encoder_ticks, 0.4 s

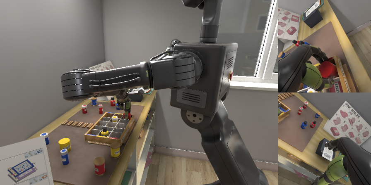R joints 51 83 -38 127 -97 68 -161, 402 -302 1050, -1 0 -100, 92 40 -1, 96, tips 15 -12 123, 21 106 124, 4 106 125, -13 107 122, -28 104 102. L joints 80 39 -106 115 52 -41 35, 411 38 864, 0 0 -100, -56 83 0, 49, tips 15 -14 124, 24 -79 126, 6 -79 125, -10 -41 64, -22 -39 58. Torso joints 441. Base. Camera -159 684 1301, 56 -76 -33, -80 -60 0
2627,2996,1616,3494,941,2826,222,96,15,-12,123,21,106,124,4,106,125,-13,107,122,-28,104,102,2958,2495,844,3357,2637,1582,2451,49,15,-14,124,24,-79,126,6,-79,125,-10,-41,64,-22,-39,58,441,0,0,2048

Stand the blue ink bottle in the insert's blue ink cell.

2627,2997,1616,3494,941,2826,222,96,15,-12,123,21,106,124,4,106,125,-13,107,122,-28,104,102,2989,2500,854,3374,2676,1564,2442,36,15,-25,124,24,-68,126,6,-69,125,-9,-41,66,-22,-39,60,441,0,0,2048
